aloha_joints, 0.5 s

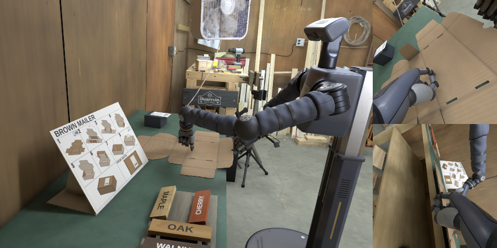R joints 29 44 -86 131 -24 -61 35, 380 -53 -5, 58 -9 -81, 49 83 26, 0, tips 33 78 94, 30 107 122, 5 40 64, -10 38 59, -22 37 55. L joints 67 20 -73 60 88 -69 -52, 610 79 23, -1 18 -98, -9 98 18, 0, tips 32 -78 95, 29 -110 121, 5 -40 64, -10 -37 59, -22 -37 55. Torso joints 694. Base. Camera 417 1315 579, 16 -94 -31, -98 -19 6
[1.172, 0.354, -1.272, 1.051, 1.535, -1.206, -0.911, 0.00, 0.032, -0.078, 0.095, 0.029, -0.110, 0.121, 0.005, -0.040, 0.064, -0.010, -0.037, 0.059, -0.022, -0.037, 0.055, 0.506, 0.761, -1.494, 2.283, -0.422, -1.059, 0.616, 0.00, 0.033, 0.078, 0.094, 0.030, 0.107, 0.122, 0.005, 0.040, 0.064, -0.010, 0.038, 0.059, -0.022, 0.037, 0.055, 0.694, 0.000, 0.000, 0.000]

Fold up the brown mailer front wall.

[1.173, 0.327, -1.316, 1.012, 1.492, -1.226, -0.912, 0.00, 0.032, -0.078, 0.095, 0.029, -0.093, 0.126, 0.005, -0.040, 0.064, -0.010, -0.037, 0.058, -0.022, -0.037, 0.055, 0.692, 0.789, -1.438, 2.343, -0.010, -1.067, 0.489, 0.00, 0.033, 0.078, 0.094, 0.027, 0.112, 0.120, 0.005, 0.040, 0.064, -0.010, 0.038, 0.059, -0.022, 0.037, 0.055, 0.693, 0.000, 0.000, 0.001]
